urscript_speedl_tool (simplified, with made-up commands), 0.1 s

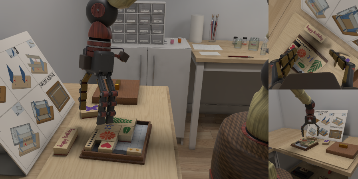R -111 338 683, -10 98 -17, -59 8 81, 119. Camera 1216, 0 36 93, 100 -1 0

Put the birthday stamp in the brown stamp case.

speedl(in_tool([0.068, -0.001, 0.017, -0.12, -0.16, 0.70]), a=5)
rq_move(24)
